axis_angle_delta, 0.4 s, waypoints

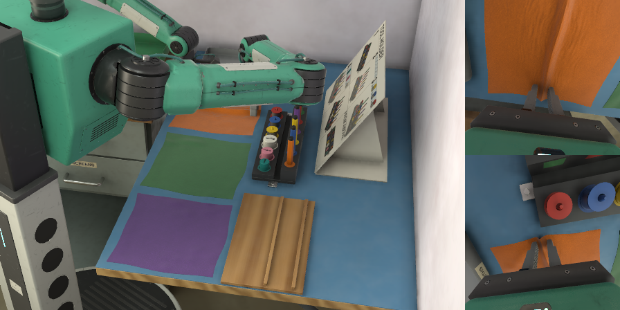R 634 -128 13, 0 0 -100, -89 -46 0, 19. L 538 60 13, 0 0 -100, -89 -46 0, 21. Base. Camera -768 -1149 1158, 63 49 -60, 62 -79 0

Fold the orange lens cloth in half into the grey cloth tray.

right position: -0.1 -0.1 -0.3; rotation: -0.53 0.84 0.13 0.4; gripper: 1.2
left position: -0.1 0.0 -0.3; rotation: -0.60 0.80 0.04 0.4; gripper: 1.4
base: 0.0 0.0 0.0
